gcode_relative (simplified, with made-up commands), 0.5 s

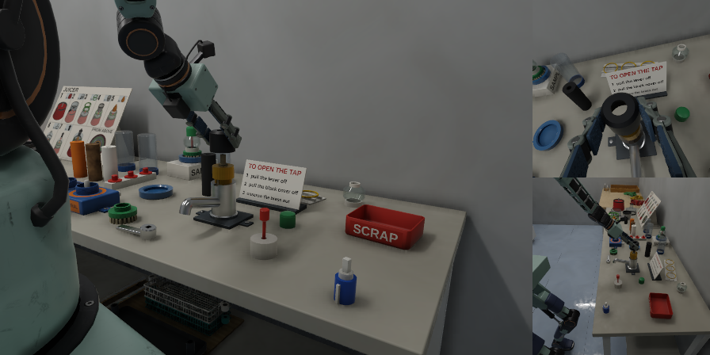R 546 353 184, 73 18 -66, 25 -97 1, 52. Camera 12 -234 299, 73 63 -25, 66 -76 1

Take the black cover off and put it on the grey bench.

G91 G1 X-4.0 Y25.4 Z4.7 A0.0 B0.0 C2.4 S41.7
